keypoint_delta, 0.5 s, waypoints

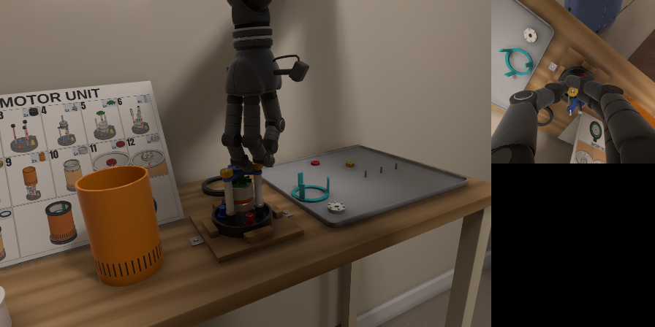R 13 171 518, 0 100 -1, -56 0 -83, 3, tips 0 -19 175, 15 -4 171, -15 18 177. Base. Camera 307, -2 32 95, 100 7 0

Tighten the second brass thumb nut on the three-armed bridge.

R500501504486500509517500492t500500499i500502500m500500500 B500500500
